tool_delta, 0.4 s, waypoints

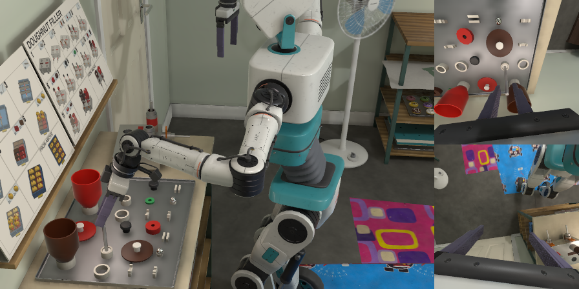R 44 830 2086, 0 100 0, -37 0 -93, 128. L -310 986 1238, -42 91 -2, 4 0 -100, 34. Base. Camera 1128, 0 52 85, 100 -1 0

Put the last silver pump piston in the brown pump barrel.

L500500500500500500466 B500500500
